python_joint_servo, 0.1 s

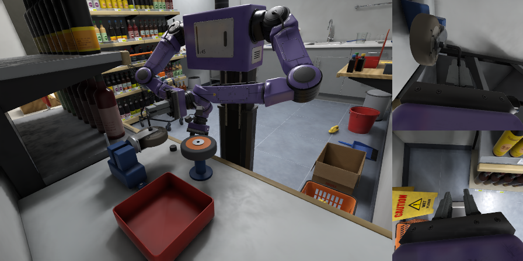R joints 50 20 66 108 -19 96 75, 319 -10 757, 50 2 -87, 13 -99 5, 30. L joints 47 37 96 115 -63 72 165, 550 24 1039, 96 -27 0, -1 0 100, 6. Torso joints 837. Base. Camera 912 505 1252, -69 -57 -45, -60 79 -8
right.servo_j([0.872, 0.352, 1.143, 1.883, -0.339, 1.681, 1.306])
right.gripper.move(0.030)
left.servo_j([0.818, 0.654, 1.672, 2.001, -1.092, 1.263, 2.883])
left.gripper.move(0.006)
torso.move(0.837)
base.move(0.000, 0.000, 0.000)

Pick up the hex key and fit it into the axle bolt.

left.servo_j([0.812, 0.655, 1.669, 1.999, -1.097, 1.263, 2.897])
left.gripper.move(0.000)
